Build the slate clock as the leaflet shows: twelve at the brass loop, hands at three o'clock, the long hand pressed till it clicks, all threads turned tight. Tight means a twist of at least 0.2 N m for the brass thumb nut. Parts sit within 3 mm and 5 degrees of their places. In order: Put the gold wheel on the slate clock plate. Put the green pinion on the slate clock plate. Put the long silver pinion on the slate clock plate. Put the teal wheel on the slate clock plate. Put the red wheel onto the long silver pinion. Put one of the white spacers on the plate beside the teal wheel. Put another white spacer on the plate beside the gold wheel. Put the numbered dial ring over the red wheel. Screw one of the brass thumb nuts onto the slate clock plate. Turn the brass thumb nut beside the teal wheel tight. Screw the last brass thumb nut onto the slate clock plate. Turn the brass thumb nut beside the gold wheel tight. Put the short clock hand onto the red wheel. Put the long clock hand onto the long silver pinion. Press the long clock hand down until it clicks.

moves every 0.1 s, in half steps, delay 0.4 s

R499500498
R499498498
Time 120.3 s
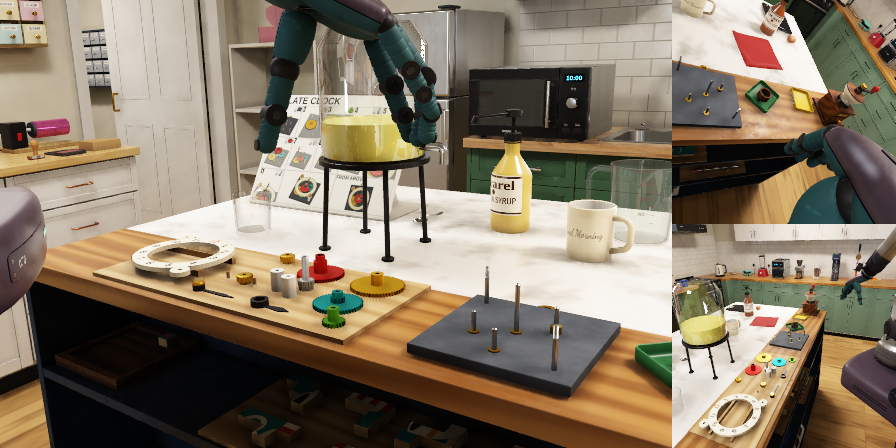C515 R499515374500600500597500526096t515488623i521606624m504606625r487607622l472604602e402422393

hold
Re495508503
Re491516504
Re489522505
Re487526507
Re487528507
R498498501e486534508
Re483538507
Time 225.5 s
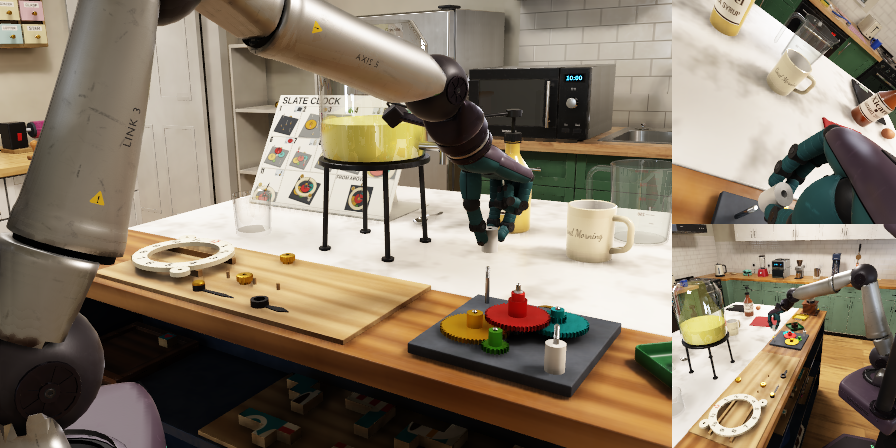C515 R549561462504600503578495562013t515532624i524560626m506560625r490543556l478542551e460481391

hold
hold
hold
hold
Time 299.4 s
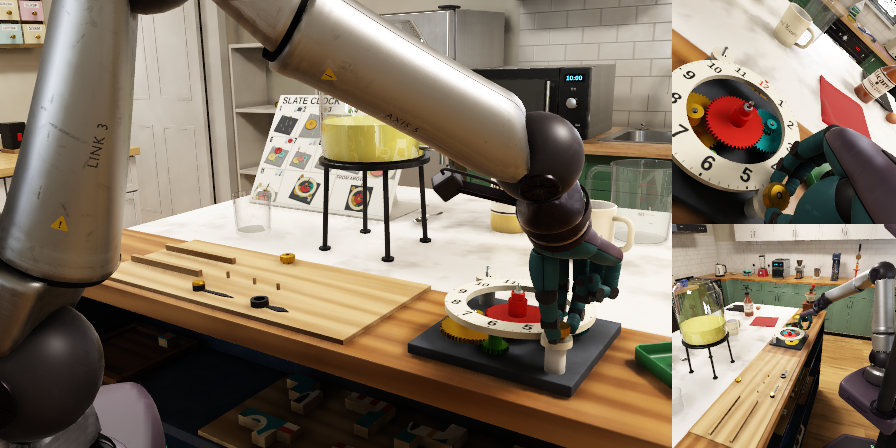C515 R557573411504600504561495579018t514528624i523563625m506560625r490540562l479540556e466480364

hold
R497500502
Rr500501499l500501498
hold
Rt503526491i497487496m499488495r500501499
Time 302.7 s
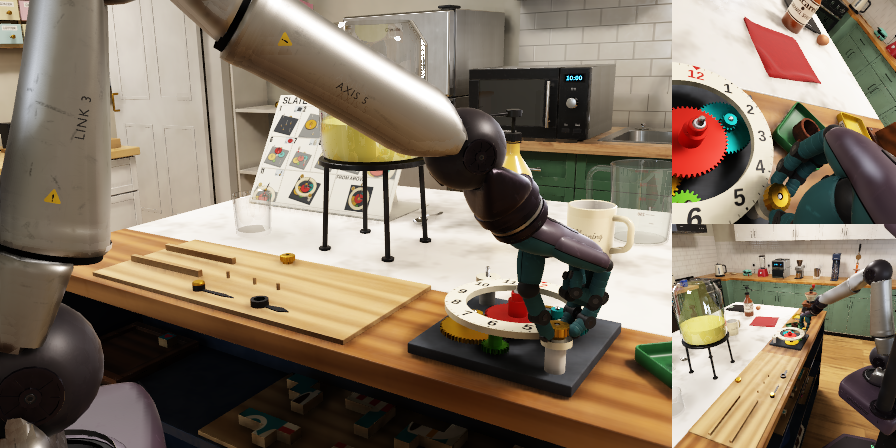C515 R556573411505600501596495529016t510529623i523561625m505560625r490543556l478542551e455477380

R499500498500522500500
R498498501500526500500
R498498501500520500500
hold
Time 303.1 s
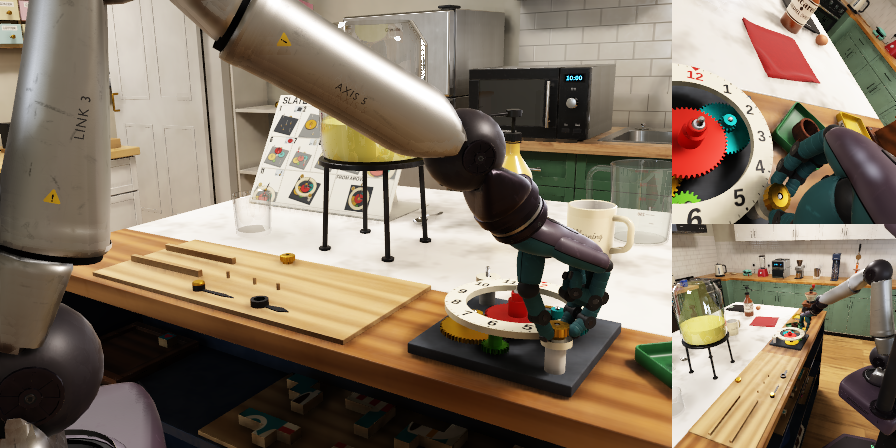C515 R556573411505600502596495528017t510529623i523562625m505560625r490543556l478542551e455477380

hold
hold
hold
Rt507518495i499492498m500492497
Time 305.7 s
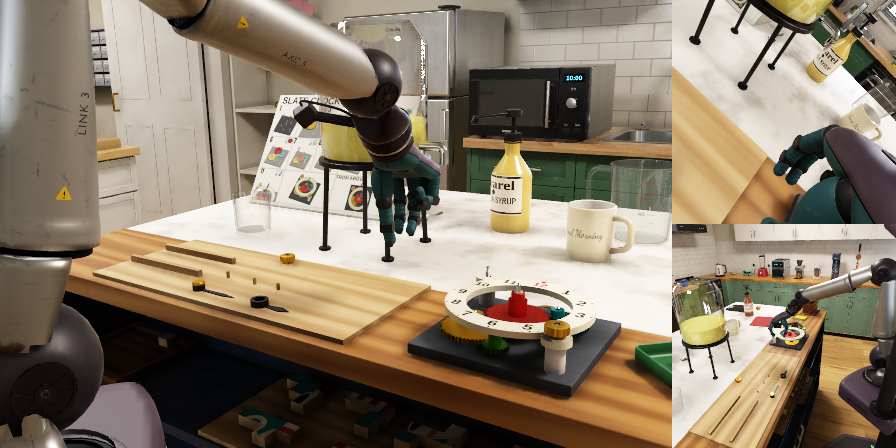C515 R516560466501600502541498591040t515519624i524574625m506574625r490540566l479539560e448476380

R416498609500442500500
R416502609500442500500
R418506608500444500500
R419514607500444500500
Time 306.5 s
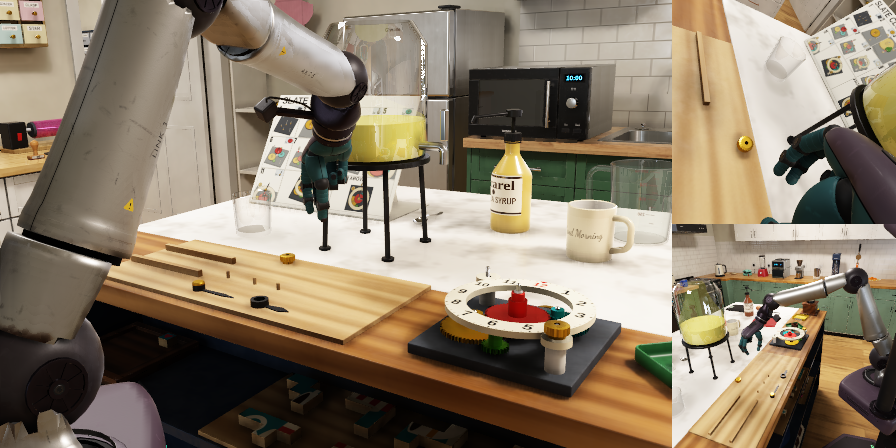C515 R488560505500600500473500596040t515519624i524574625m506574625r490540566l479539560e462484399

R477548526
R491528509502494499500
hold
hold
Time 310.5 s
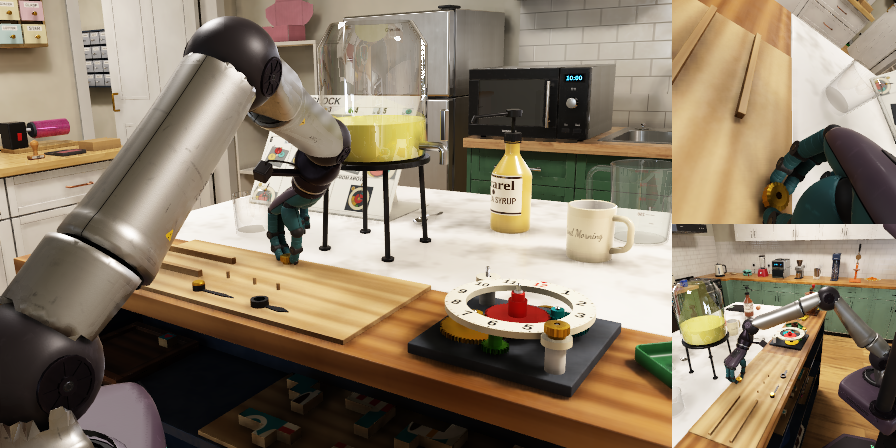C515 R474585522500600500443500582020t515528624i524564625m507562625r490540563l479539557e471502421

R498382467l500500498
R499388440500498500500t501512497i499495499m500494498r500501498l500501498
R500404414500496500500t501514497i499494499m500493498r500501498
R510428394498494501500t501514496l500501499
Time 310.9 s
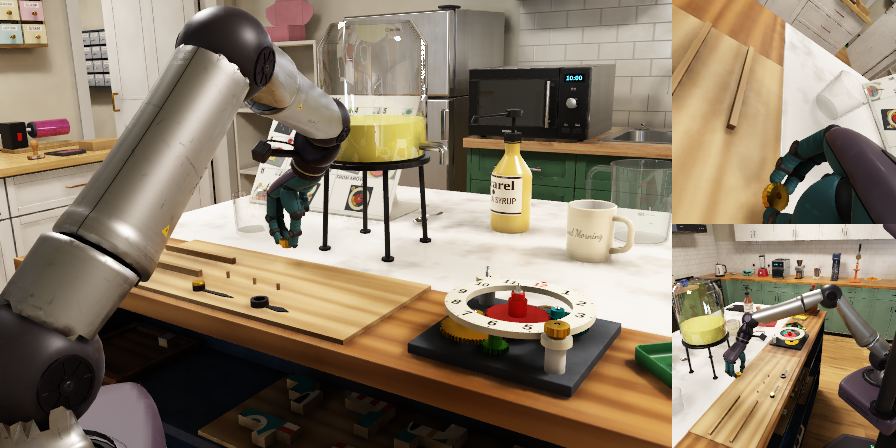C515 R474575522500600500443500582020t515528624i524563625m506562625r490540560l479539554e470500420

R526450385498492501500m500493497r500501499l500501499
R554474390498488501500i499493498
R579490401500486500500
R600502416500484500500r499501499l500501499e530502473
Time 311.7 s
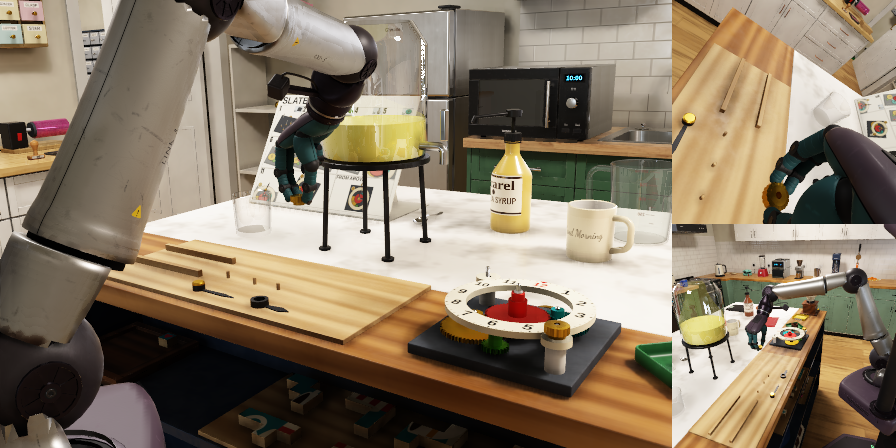C515 R485552493500600500436500577019t515528624i524563625m507562625r490542557l478541551e466485397

R619514439500486500500
R619512439500486500500
R619512439500486500500
R619514439500484500500
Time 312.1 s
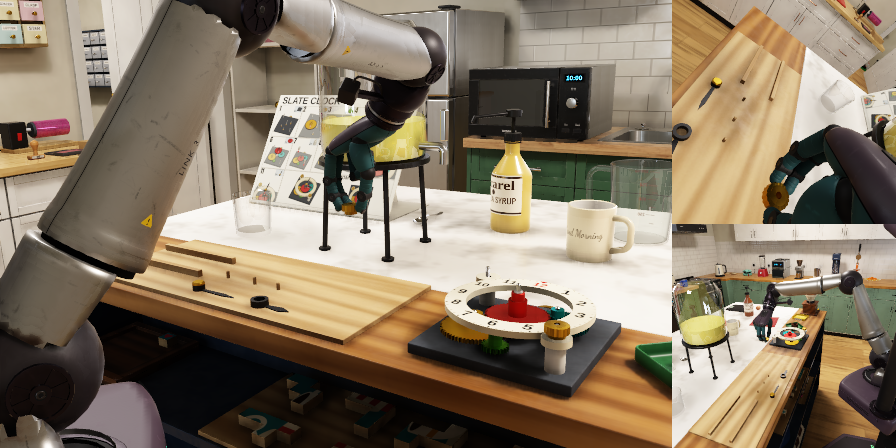C515 R505554483500600500429500571019t515528624i524563625m507562625r490542556l478542551e474488395

R617516441499484498500
R611522445499486498500
R600526451499488498500
R574528462500490500500
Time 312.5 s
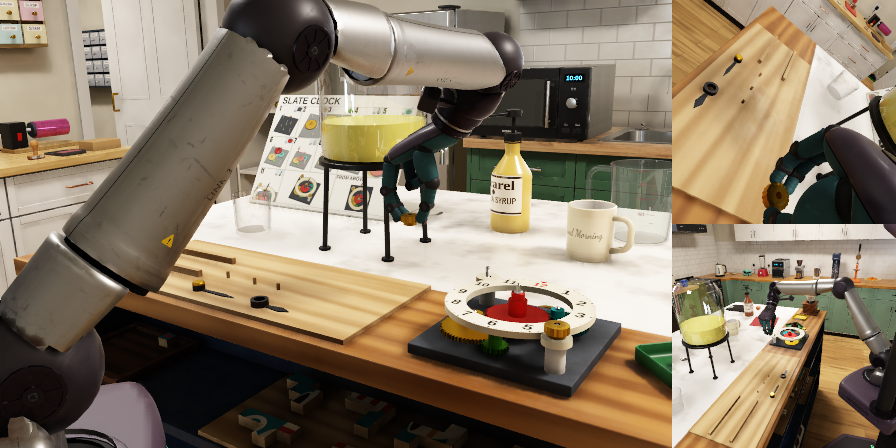C515 R526556473500600501423499564019t515528624i524563625m507561625r490542556l478542551e486496396

R546524475
R521516485
hold
hold
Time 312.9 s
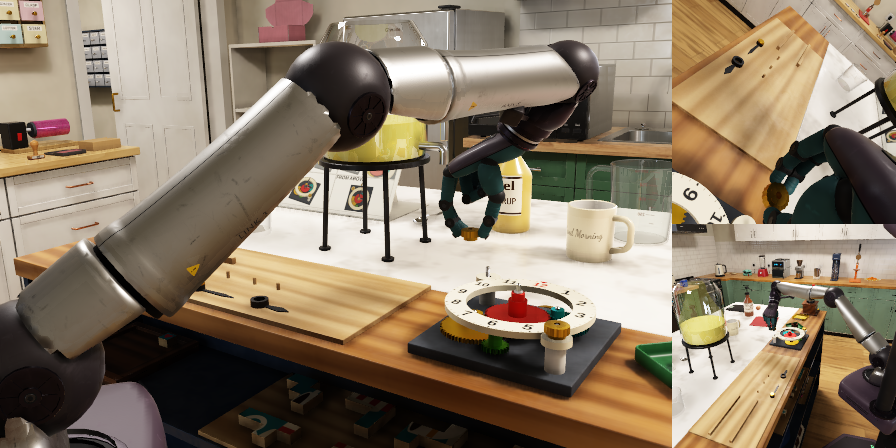C515 R545560464500600500418500558019t515528624i524563625m507561625r490542556l478542551e498510398

hold
hold
R496510501t500513497r500501500
R495520503
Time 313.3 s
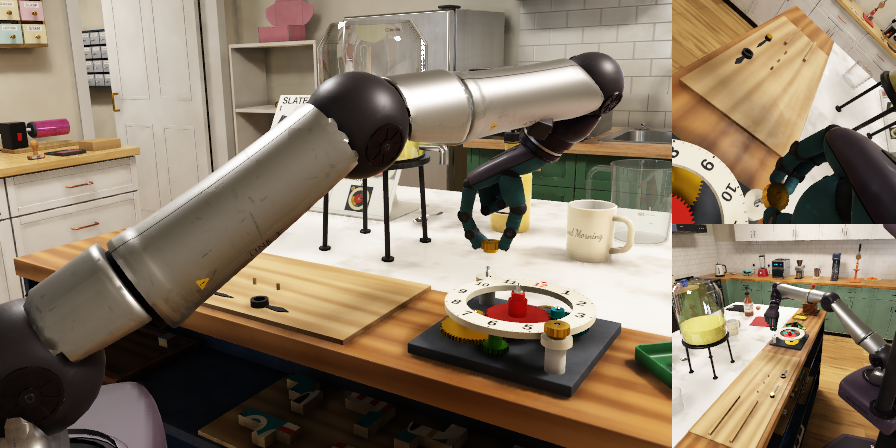C515 R549563462500600500417500556019t515528624i524563625m507561625r490542556l478542551e502517400

R497530502
R498530501
R499528498
R498522497
R498512497
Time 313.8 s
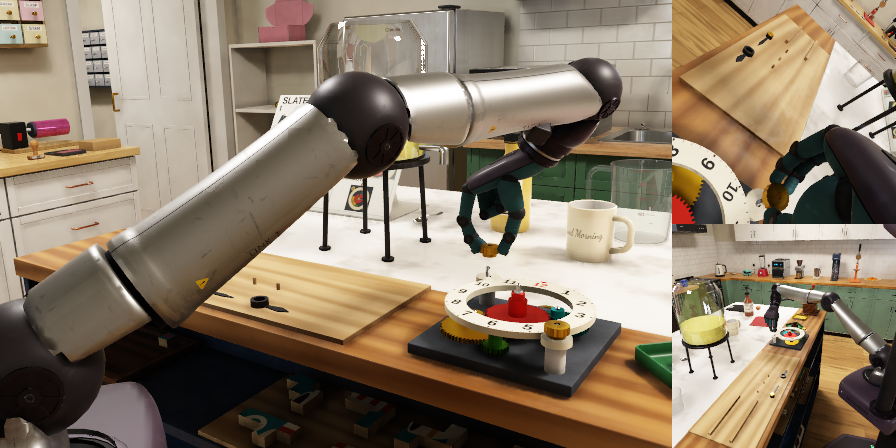C515 R549566462500600500417500556019t515528624i524563625m507561625r490543556l478542551e502517400

hold
hold
hold
R499502498
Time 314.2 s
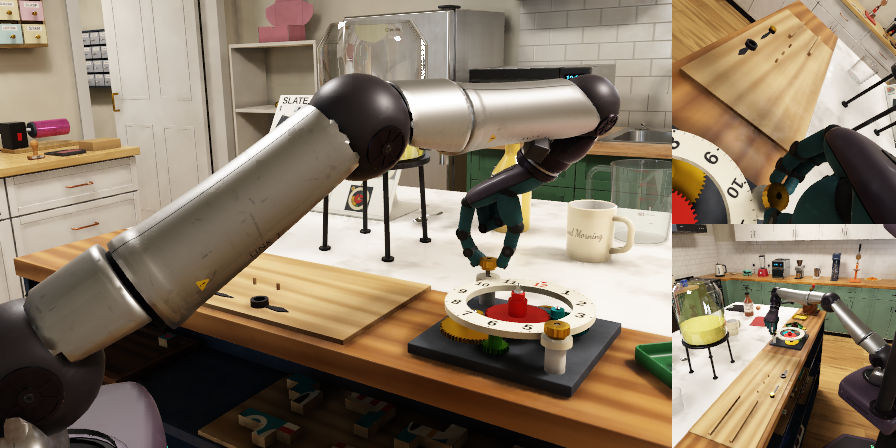C515 R549570463500600500417500556019t515528624i524563625m507561625r490543556l478542550e502517399

R499506498500502500500
R499506498500514500500
R499502496500530500500
R499500496500554500500
R500500497500574500500e455424458
R499500498500596500500
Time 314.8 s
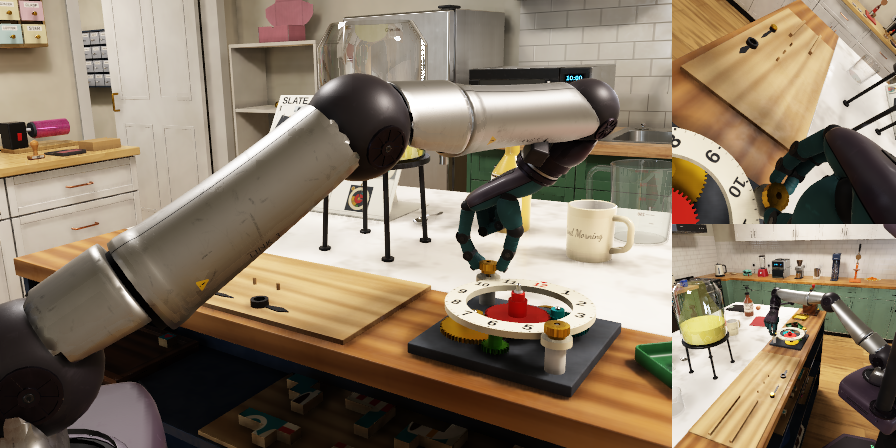C515 R549571463500600500417500556019t515528624i524563625m507561625r490543556l478542550e503517399

R499500498502610499500t502512497i499495498
R499498498502618499500t502509498i499496499m499495498
R499500498500622497500i499497499
R499500498499622498500t502511497i499496499
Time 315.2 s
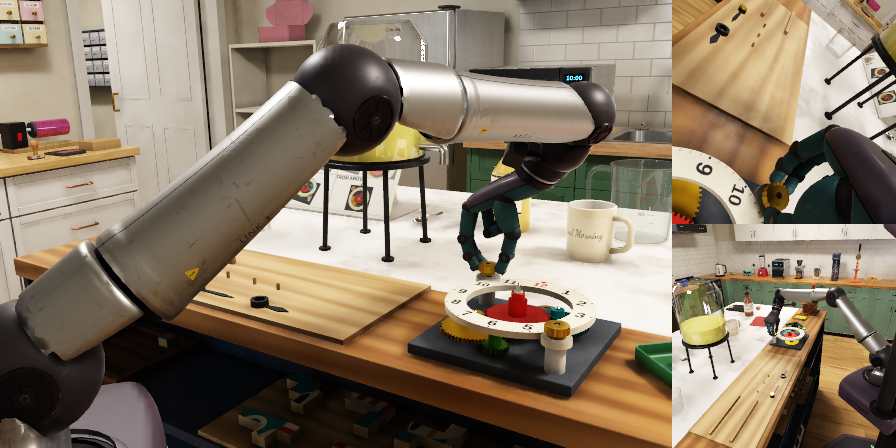C515 R549572463500600500435500576019t514528624i524563625m507561625r490543556l478542550e499509394

R499500498500622497500t502513497m500494498
R499500498502618499500t502514496i499495498
R499500498502612499500m500493497
R497500500500606497500
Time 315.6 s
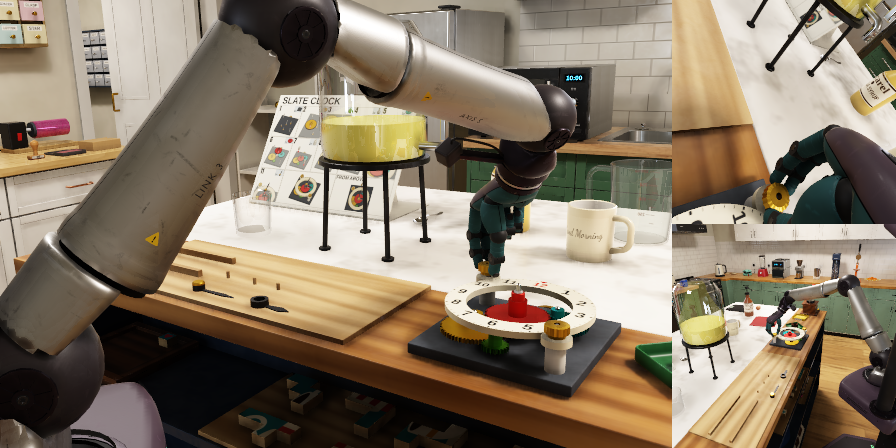C515 R549572463500600500497500600019t515527624i524562625m506561625r490543556l478542550e484493388

R498500501499604498500e402508607
R498500501499604498500
R498498501499610498500
R498498501498616497500
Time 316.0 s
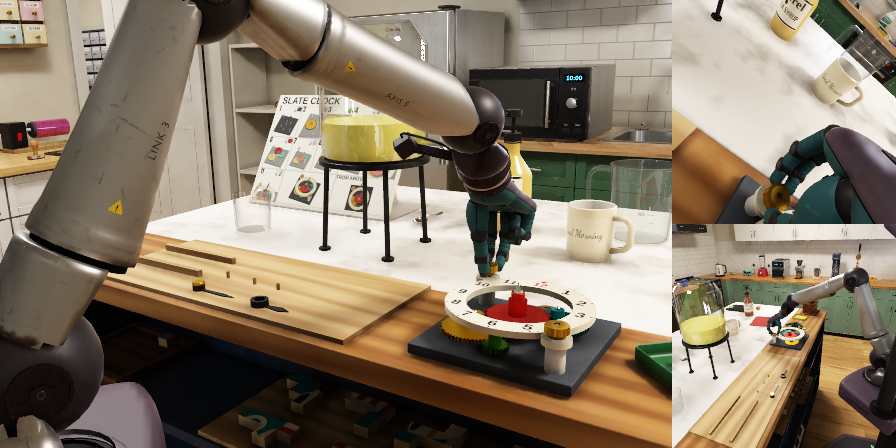C515 R549572462499600500563501578019t514528624i524562625m506561625r490543556l478542550e467485394

R498496501496622498500
R500496503496624498500
R500496503496624498500
R498498504496622498500
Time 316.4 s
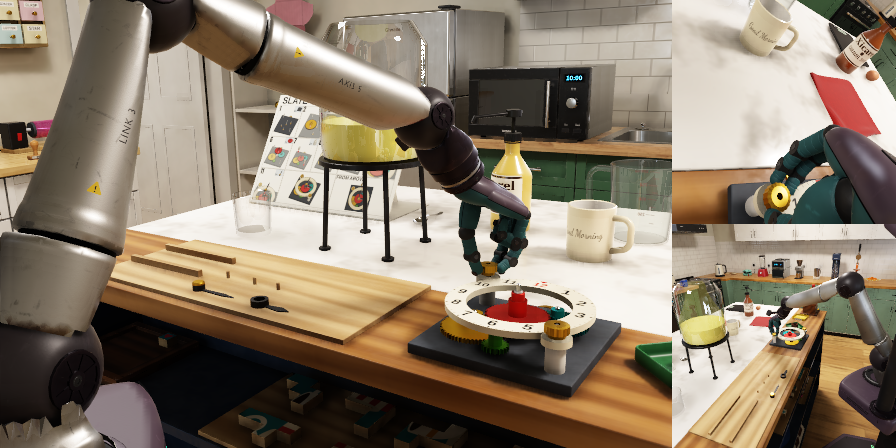C515 R549572462498600501596501526019t514528624i524562624m506561624r490543556l478542550e452487413

R498498504496622498500t505515497m500494498
R500498503497618500500
R498498501498608501500
R498500501498592501500
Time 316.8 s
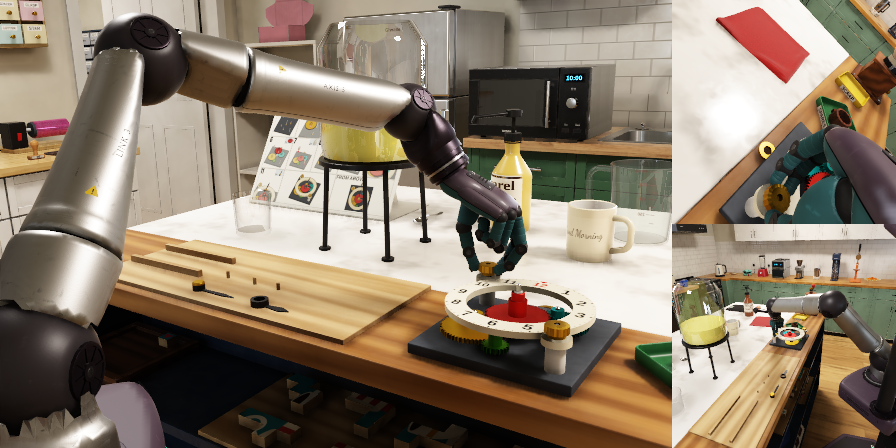C515 R549572462499600501590501456019t513527624i524562624m506561625r490543556l478542550e445502433

R498500501498572501500t507514496i499496499m500491496
R498500501498552501500
hold
hold
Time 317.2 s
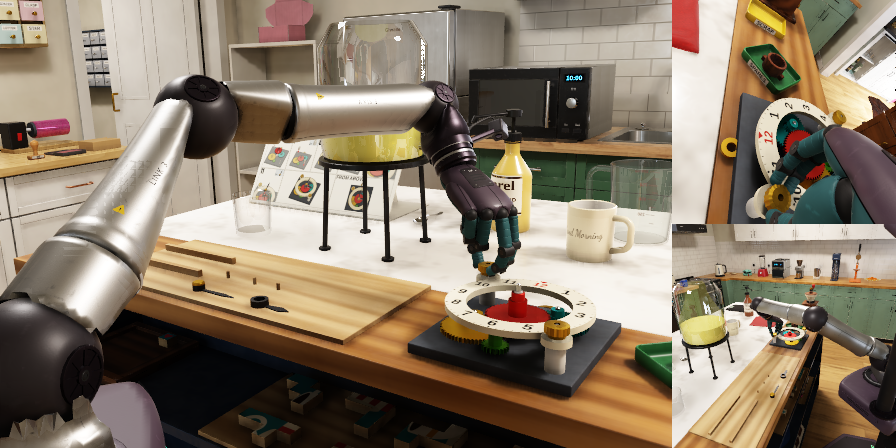C515 R549572462501600501540501408019t513528624i524562624m506562625r490543556l478542550e459518441

hold
hold
R500498500t504511497m500492497
R500496500500494500500t502504499i500498500m500497499
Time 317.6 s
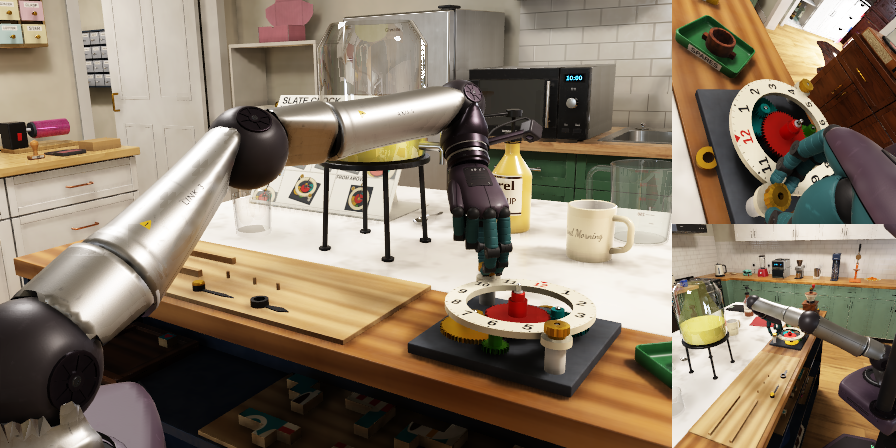C515 R549572462501600500505500400019t514529624i523563625m506562625r490543556l478542550e472527440

R500494500500474500500t500499500i500501500m500501500
R500494500500450500500t500497500i500503500m500503500e436470517
R498494501498414501500t500496500i500505500m500504500
R497496500498384501500t501492500i500508500m500509499r500499504l500498503
R496496498498364501500t501494500m500509499l500499503
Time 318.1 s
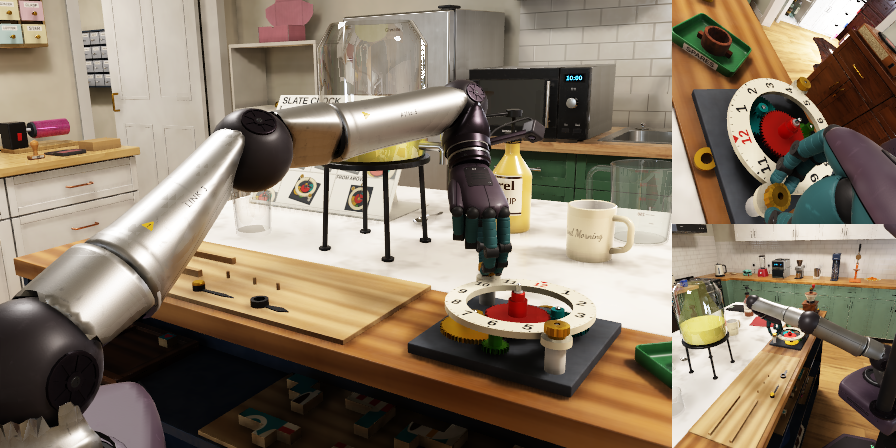C515 R549572462500600500504500400020t514529624i523563625m506563626r490543556l478542550e472527440

R493498497499356498500t501497500m500505500r500498507l501498505
R494500499499354498500r500500504l501499503
R493502500499356498500m500499500r500501503l501498503
R494502499499362498500r500500502l501499503
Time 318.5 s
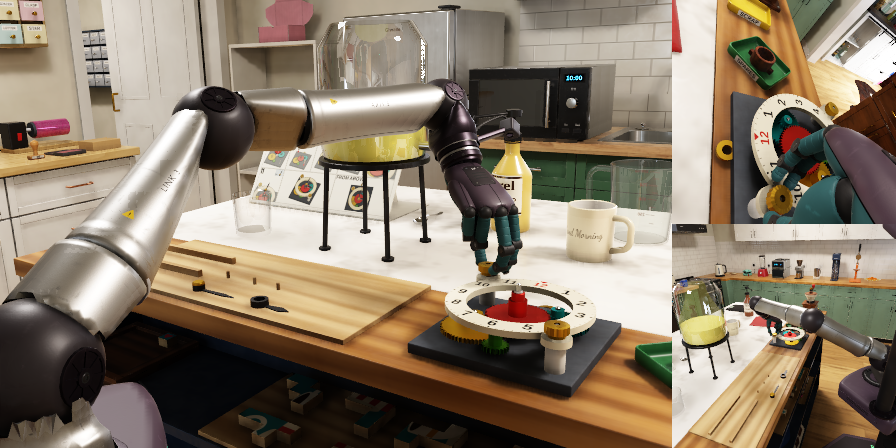C515 R550571463500600501545501411030t514524624i524569625m506569626r490543557l478541551e458518442

R496500501500370497500
R496496501500378497500
R497494502502386496500r500499501l500500501
R498492501502390496500
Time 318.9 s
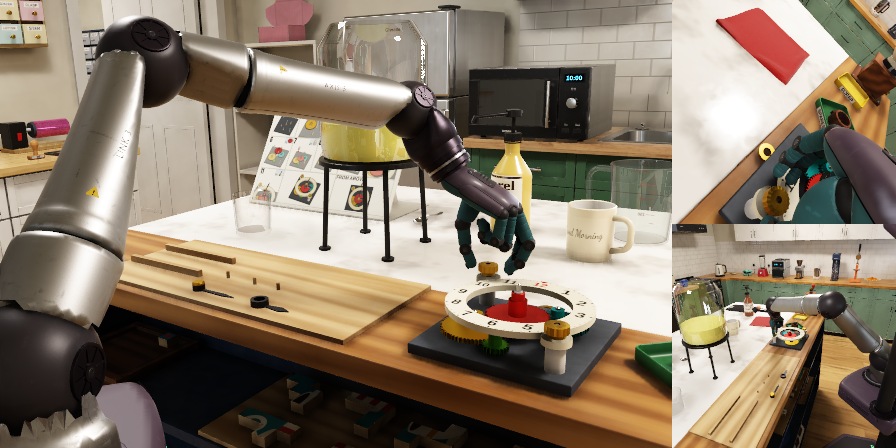C515 R550571462498600500597502474037t515521624i524572625m506574625r490542563l479539556e445498429

R498490501502388496500r500499501
R500490500503386498500l500501501e598512417
R500490500503380500500r500500501
R500492500503370500500
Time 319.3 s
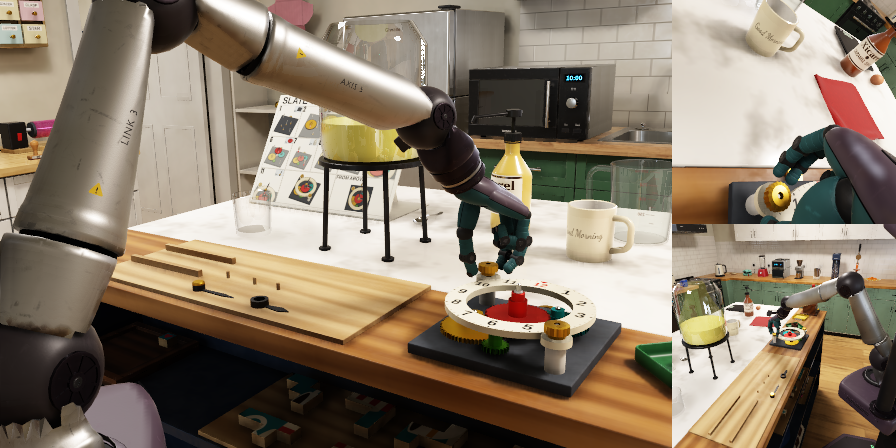C515 R549572462498600499589502545037t515521624i524572625m506573625r490541565l479539558e456485407

R500494500504360502500
R500494500504356502500
R500496497504356502500
R501496494504358502500
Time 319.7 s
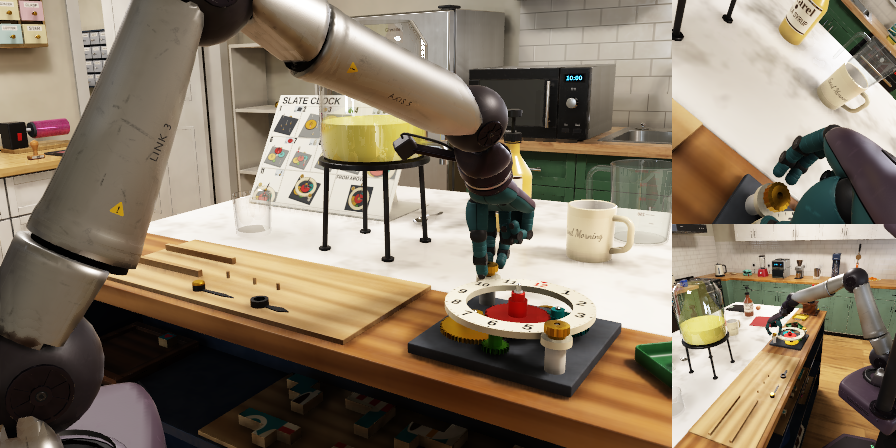C515 R549572462500600498543502590037t515521624i524572625m506573625r490540566l479539560e472486392

R500498493501368502500
R500498493501388502500
R498500494501416502500
R497500492500452503500
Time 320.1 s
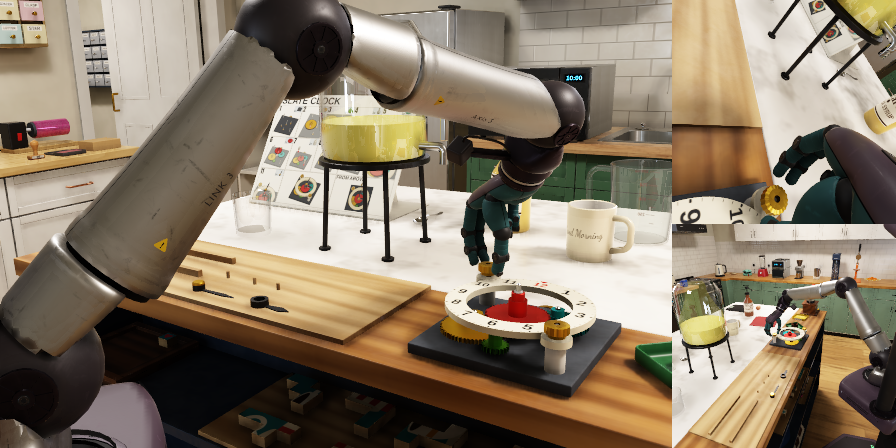C515 R549571463501600499464501593037t515521624i524572625m506573625r490540566l479539560e491499390

R497500492498478501500
R498498494
R498498497500498500500
hold
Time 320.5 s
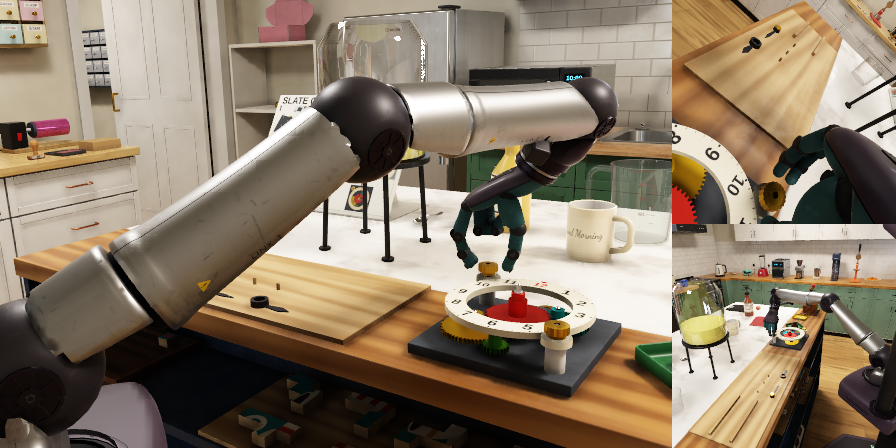C515 R549571463501600500413500549037t515521624i524572625m506573625r490540566l479539560e503520402

Rt500503500i500498500m500497500
R498500497t500505500i500496500m500495500
R498502497
R498504497t500504500i500496500m500495500
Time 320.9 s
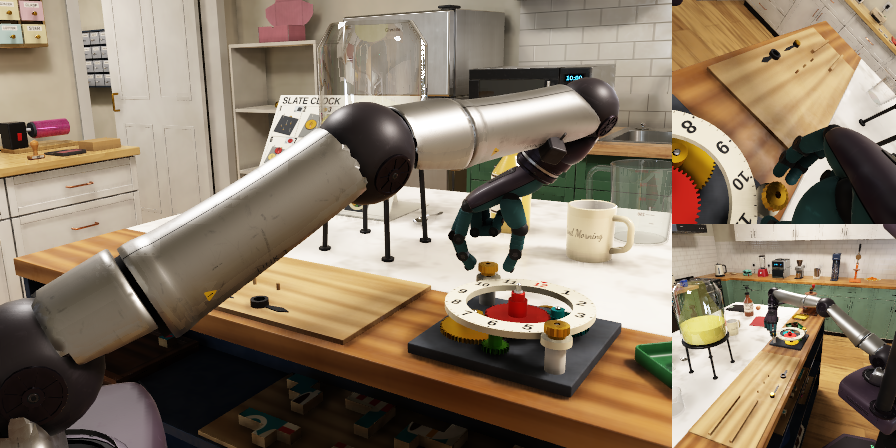C515 R549571463500600500409500541037t515521624i524572625m506573625r490540566l479539560e504524404

R498504497t500504500i500496500m500495500
Ri500496500m500495500
Rt500504500i500496500m500495500
Rt500499500i500499500m500495500
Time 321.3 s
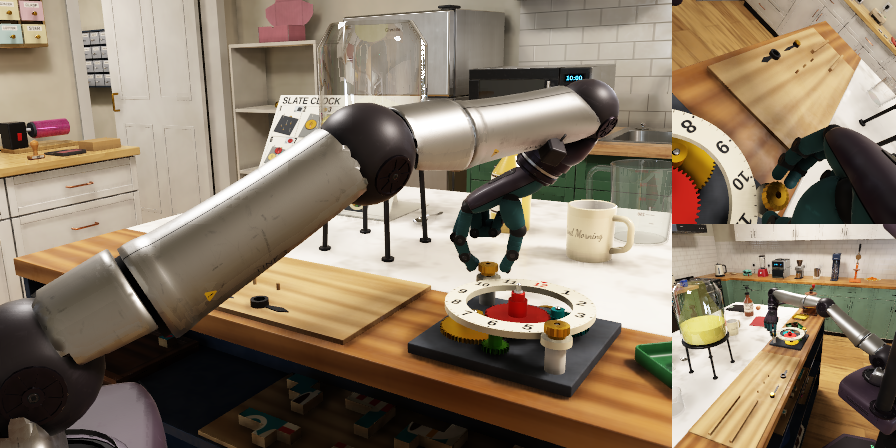C515 R549572463500600500409500541029t515525624i524569625m506569625r490540566l479539560e504524404

Rt500501500m500499500
R499500496500504500500t500507498i500497499m500498498r500500499l500500499
R499500496500510500500t501511497i499496499m500497498r500500497l501500497
R498500497500522500500m500496498
R498498497500536500500i499495499m500495498r500500497l501500497
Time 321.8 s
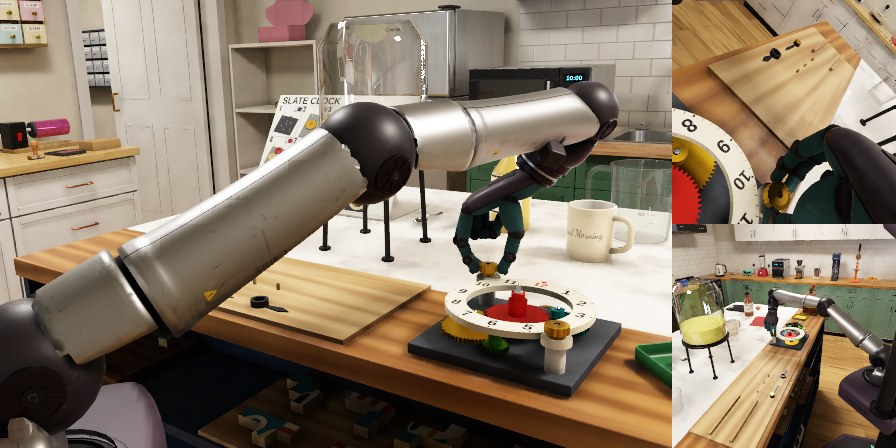C515 R549572463500600500409500541022t515527625i524565625m506563626r490540566l479539560e504524404

R498498497500554500500t501509498r500500497l501500498
R499498498502572499500l500500498e464416450
R499498498502594499500t501510498r500500497l500500498
R498498497502610499500l500500498
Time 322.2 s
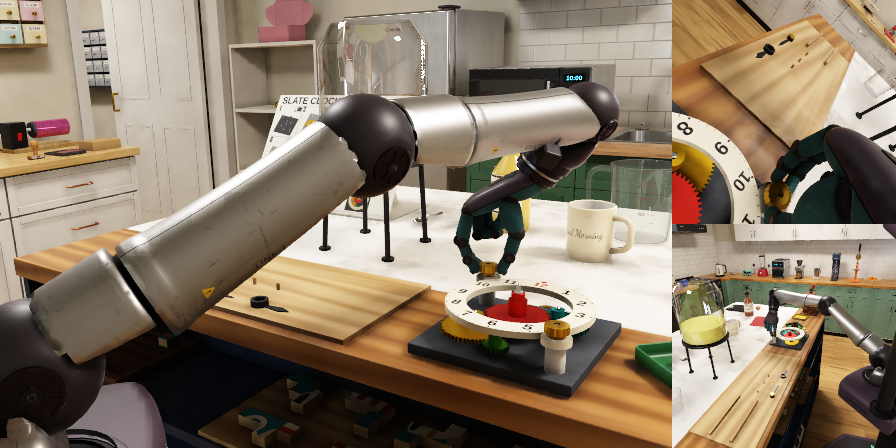C515 R549572463500600500412500548020t515529624i523565625m506563625r490540563l479539557e504522403

R498498497502622499500t502512497r500501497l500501498
R499498498502626499500l500501498
R499498498502626499500t502514496i499495498m500495498r500501498l500501498
R499498498502626499500m500494498r500501498
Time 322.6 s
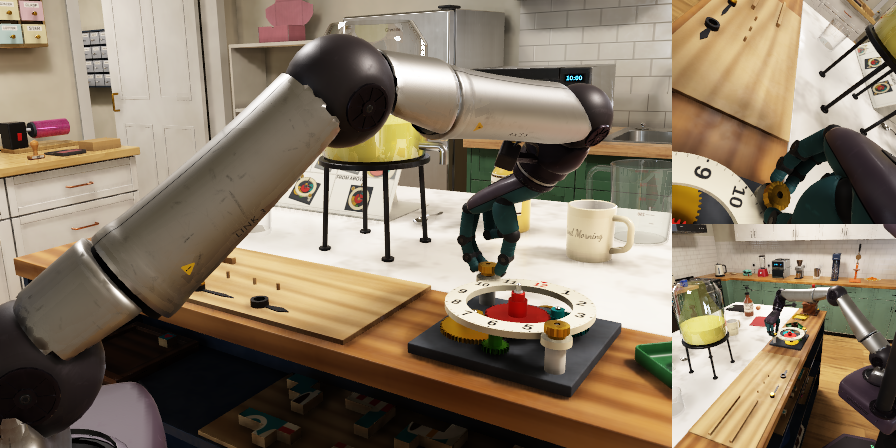C515 R549572463500600500442500581020t515529624i524564625m506562625r490540560l479540554e498508394

R497498500502622499500t503514496l500501499
R497500500499616498500r499501499
R497500500499610498500m499494498r499501499
R498500501499606498500e397498601
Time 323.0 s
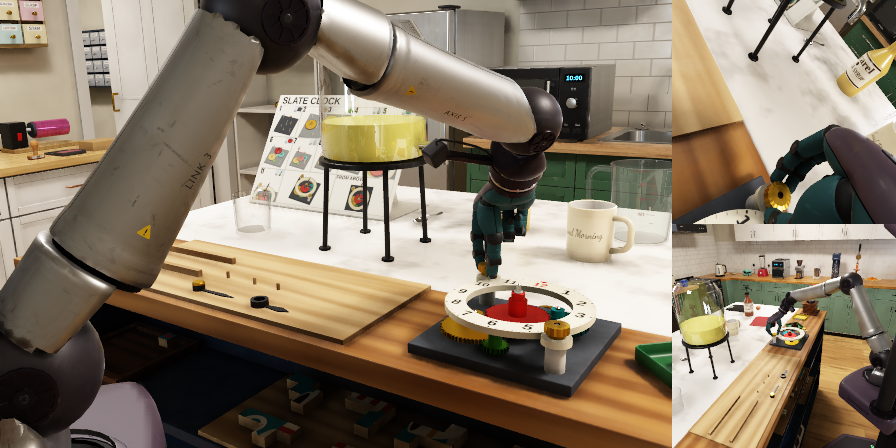C515 R549572462499600499512501599019t514529624i524564625m506562625r490541557l479541552e483492388

R498498501500606497500
R498498501499610498500
R498498501498616497500
R500496503496622498500
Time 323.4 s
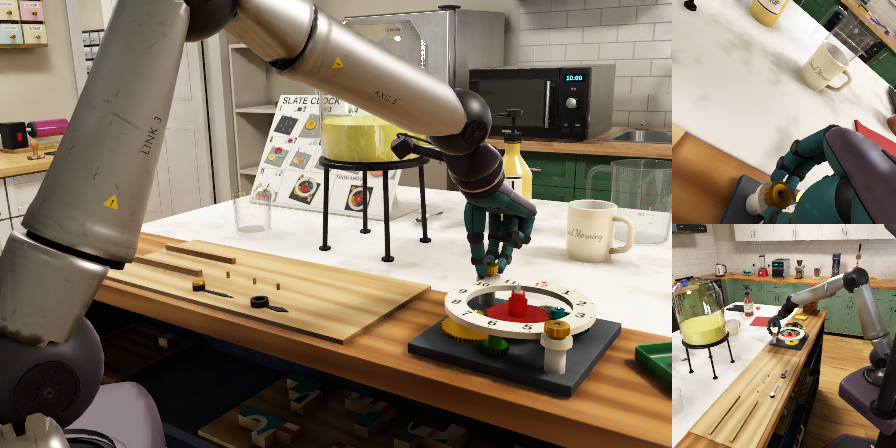C515 R549573462499600500573501569019t515529624i524564625m506562625r490542556l478542551e466484396

R500496503495624496500
R500496503496626498500
R500496503496626498500
R500496503496626498500
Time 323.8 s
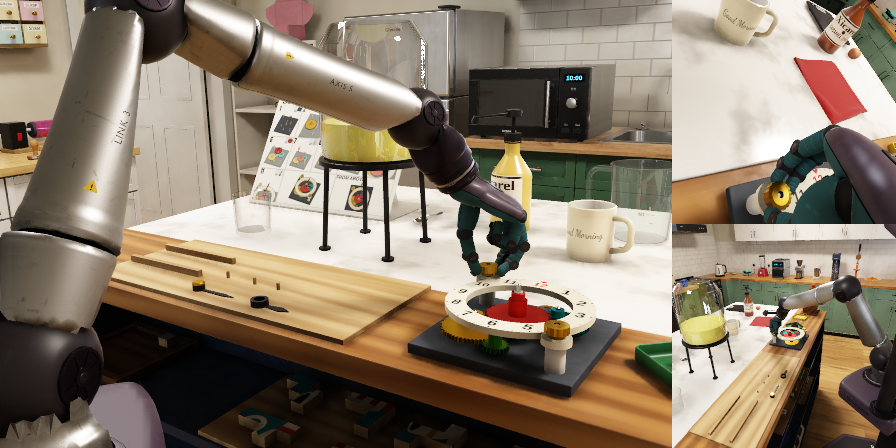C515 R549573462498600501600502509019t515529624i523564625m506562625r490542556l478542551e450489415

R498498501496624498500
R498498501497616500500
R498498501498602501500
R500498500498580501500
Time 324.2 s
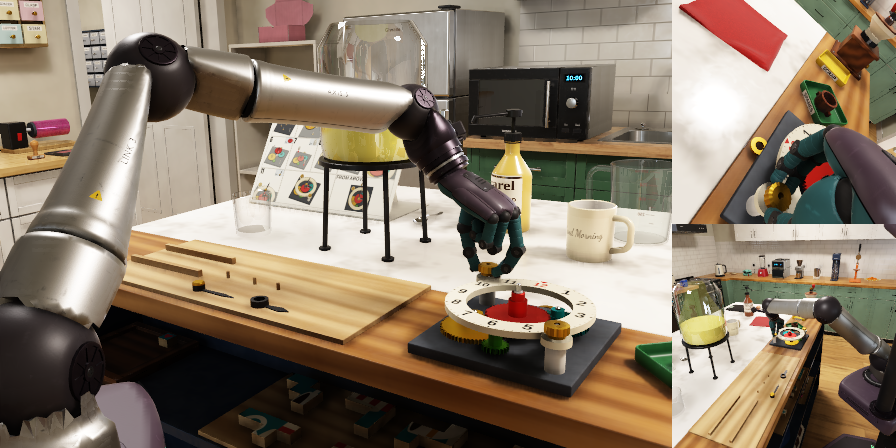C515 R549572462499600501579501439019t514529624i523563624m506562625r490542556l478542551e446505435

R499498498498560501500
R499498498498536501500
Rt506514496r500501500
hold
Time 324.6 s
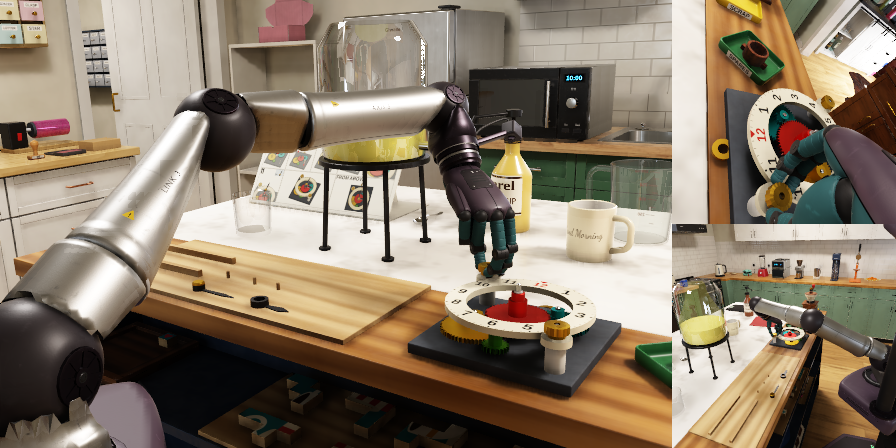C515 R549572462501600501525501403019t513529624i523563624m506563625r490542556l478542551e461521442

hold
hold
R499496498498498501500t503507499i500498500m500496499
R499494498498492501500t499500500i500499500m500499500
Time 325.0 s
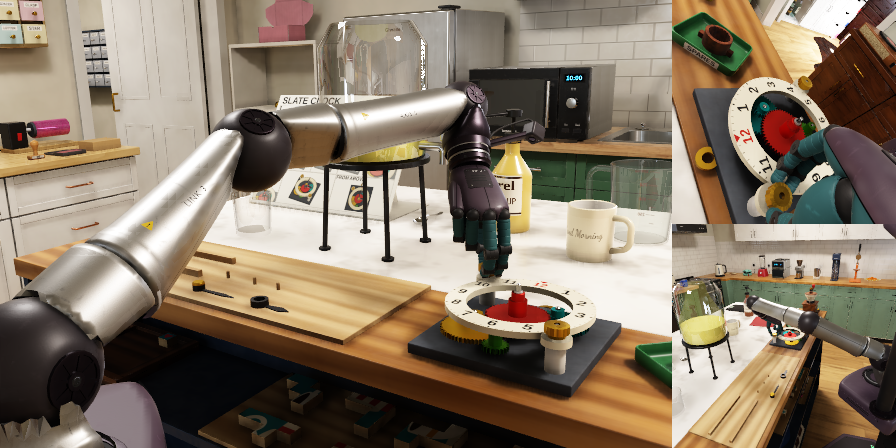C515 R549572462500600500504500400019t513529624i523563624m506563625r490543556l478542551e472527440

R499492498498474501500t500498500i500502500m500502500
R499492498500450500500t500496500i500504500m500504500
R496494501500414500500t501494499i500508500m500509499r500499502l500499501e393440515
R496496501500384500500t501494500m500509500r500500504l500499504
R494496499499366498500t501496500m501506500r500499504l500499503
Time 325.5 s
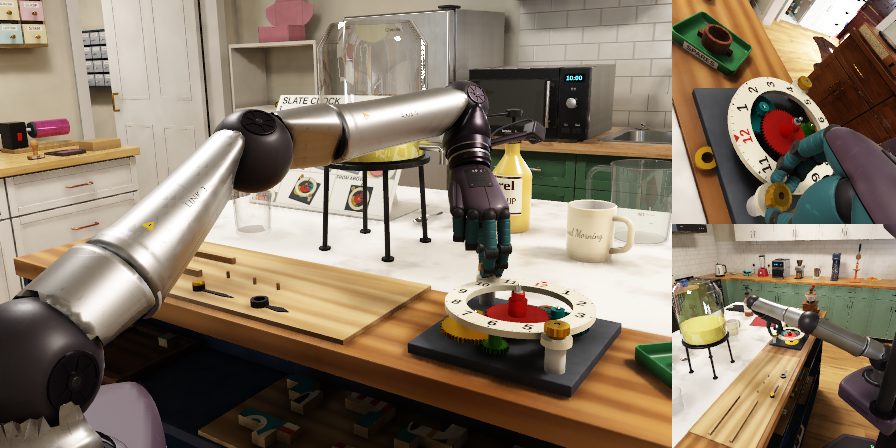C515 R549572462500600500504500400020t513528624i523564625m505563626r490543556l478542551e472527440

R495496496499358498500i500502500m501501500l501499505
R495500496499356498500i500501501r500497504
R494502499499356498500r500498504l500500503
R496502501498362497500l500500502
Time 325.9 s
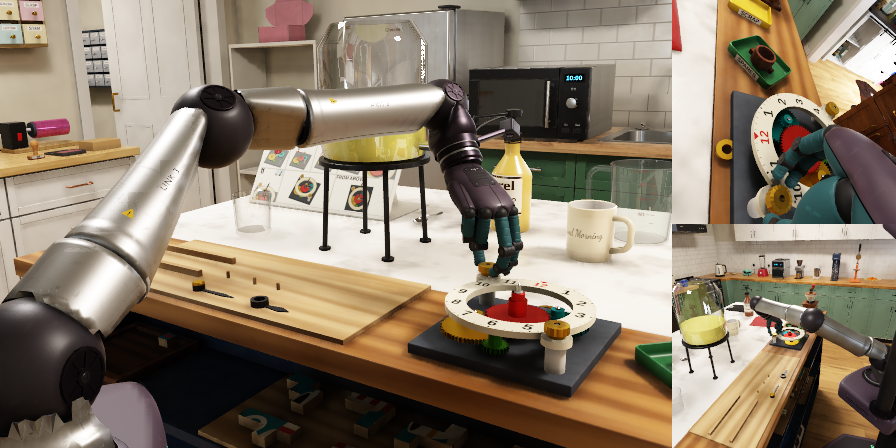C515 R550572463499600501545501411034t514522624i523570625m505572625r490542558l478541553e457518442

R496500501500370497500r500500502
R496496501500380497500t501500500r500500502
R497494500502388496500
R498492501502392496500l501499501
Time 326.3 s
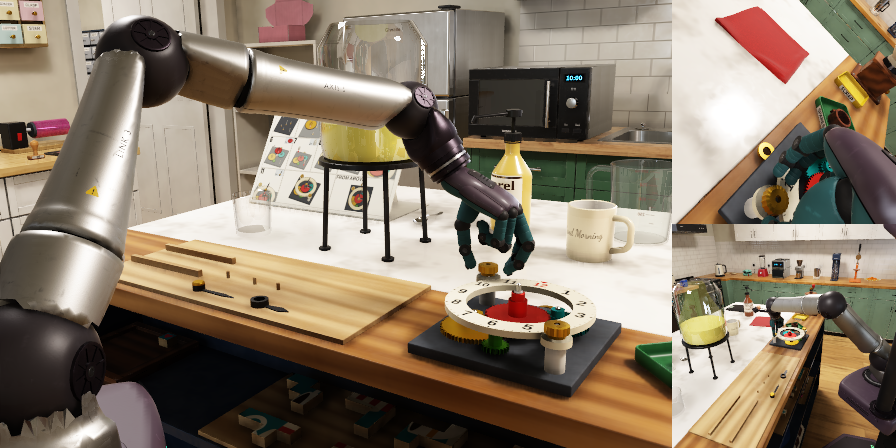C515 R549572462498600501596502474037t514521624i523572625m506573625r490540563l478540557e445498429

R498492501503392498500e592494402
R500490500502388499500
R500492500503382500500
R500492500503372500500
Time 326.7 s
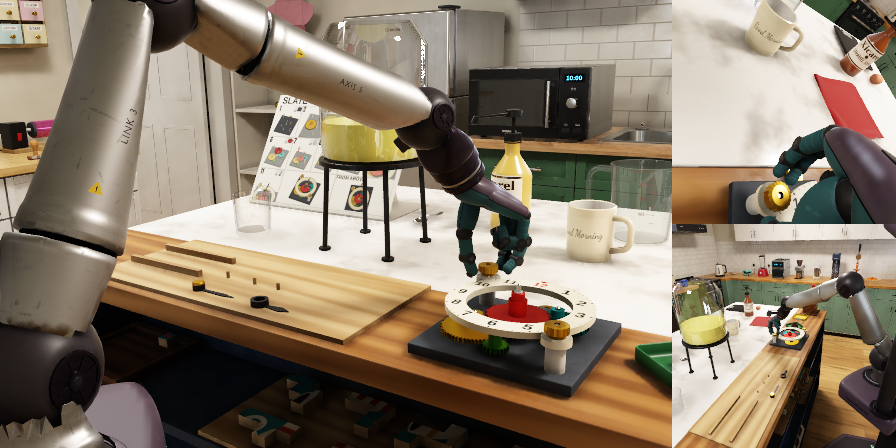C515 R549572462498600499590502544037t515520624i523572626m506573625r490540566l478540559e456485407

R500494500504362502500
R500494497504356502500
R500496497504356502500
R501498494504358502500
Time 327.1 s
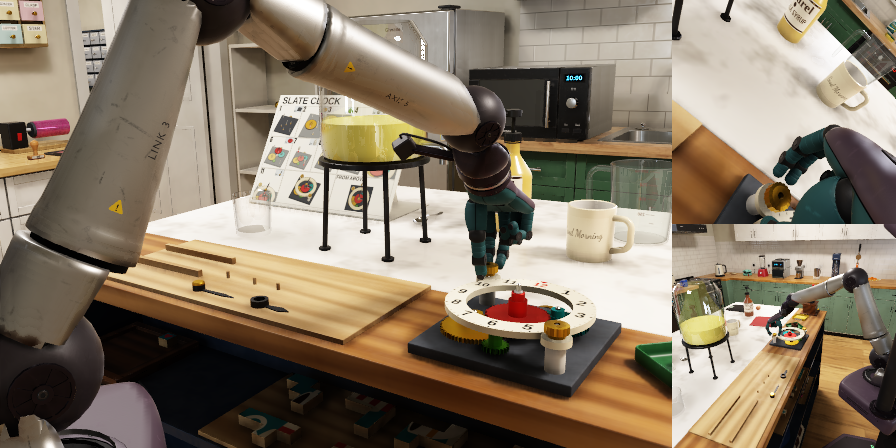C515 R549572462500600498545502589037t515520624i523572626m506573625r490540566l479539560e471486392

R501498494502366503500
R500500493501386502500
R500500493500414503500
R497498492500448503500
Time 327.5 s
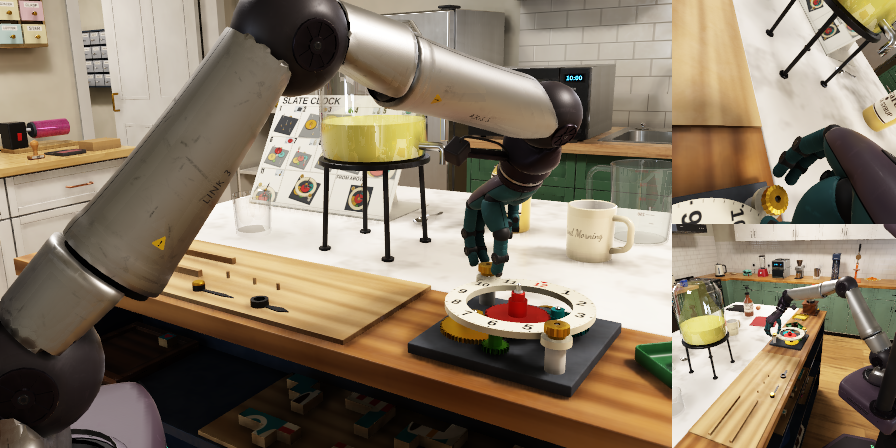C515 R549571463501600499465501594037t515520624i523572626m506573625r490540566l479539560e491499390

hold
hold
hold
R498500497
